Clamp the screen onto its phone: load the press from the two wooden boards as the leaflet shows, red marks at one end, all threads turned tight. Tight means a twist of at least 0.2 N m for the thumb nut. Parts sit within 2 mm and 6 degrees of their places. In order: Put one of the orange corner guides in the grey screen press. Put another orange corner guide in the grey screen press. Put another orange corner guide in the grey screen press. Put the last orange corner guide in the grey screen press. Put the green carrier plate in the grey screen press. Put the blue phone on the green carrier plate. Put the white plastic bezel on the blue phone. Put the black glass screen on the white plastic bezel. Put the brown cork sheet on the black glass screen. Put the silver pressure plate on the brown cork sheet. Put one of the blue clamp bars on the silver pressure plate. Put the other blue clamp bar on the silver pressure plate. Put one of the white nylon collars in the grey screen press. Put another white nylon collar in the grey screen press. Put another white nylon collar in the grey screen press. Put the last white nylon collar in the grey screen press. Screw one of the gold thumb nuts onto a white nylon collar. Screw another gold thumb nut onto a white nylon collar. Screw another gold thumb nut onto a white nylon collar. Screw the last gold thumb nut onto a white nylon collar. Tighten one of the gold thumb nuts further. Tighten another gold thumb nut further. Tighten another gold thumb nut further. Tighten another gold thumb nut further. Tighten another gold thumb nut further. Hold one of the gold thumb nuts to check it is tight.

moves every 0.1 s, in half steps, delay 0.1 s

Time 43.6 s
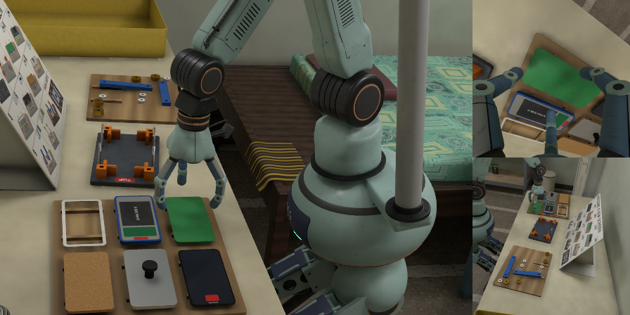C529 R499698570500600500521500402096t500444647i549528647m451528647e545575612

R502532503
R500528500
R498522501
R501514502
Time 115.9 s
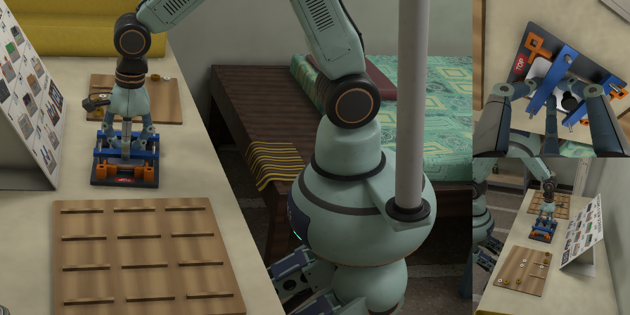C529 R465698611500600500493500600025t500476647i516510646m483510645e531580619

R499440503
R502436513500494500500
R503450529500484500500
R505470557502472499500i496497498m503498499
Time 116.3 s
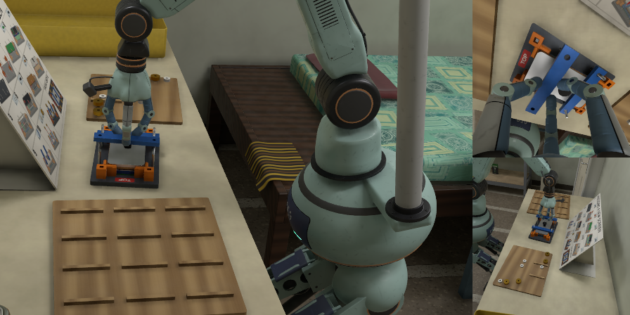C529 R465689612500600500491500600026t500476647i516510646m483510646e536577620

R510486585502460499500
R513498608500448500500
R514500621502440499500
R513500629502438499500
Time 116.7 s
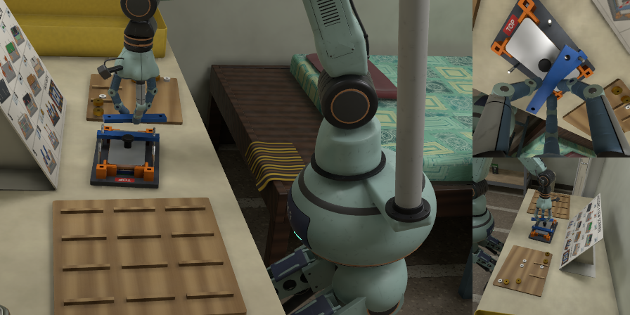C529 R467685629499600499463500593025t500476647i515510645m484511646e540575624

R513502626502438499500
R514504628503436501500
R514508631503436501500
R514516628503438498500i498496499m502496499
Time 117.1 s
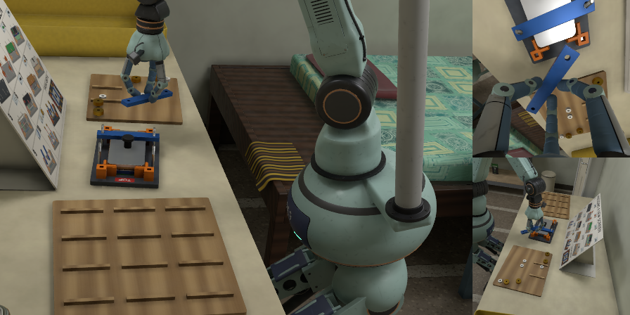C529 R470685657499600499424500565024t500476647i515510645m484511645e539576631

R513522629503436498500
R513526626502438499500
R513526622503440501500i497497498m502498498
R512526610503446501500
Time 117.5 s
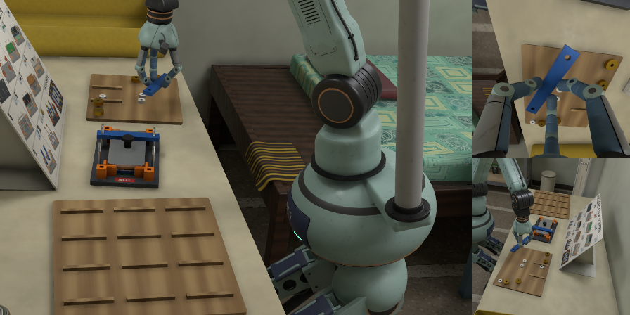C529 R473689685500600499403500523024t500476647i515510646m484510646e532581642

R510528590503456501500
R507538560503468501500
R504544534502482499500
R501530512
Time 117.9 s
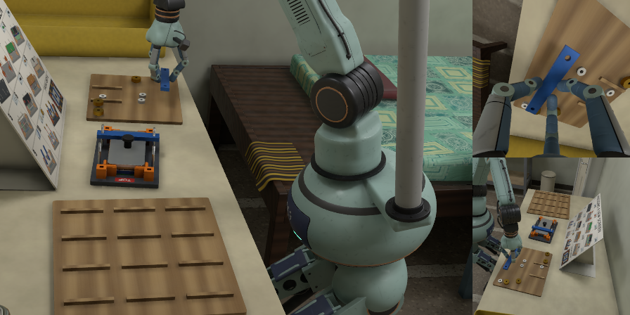C529 R475696705499600499401499489024t500476647i514510645m485510645e527586653

R499510503
hold
hold
R500508500
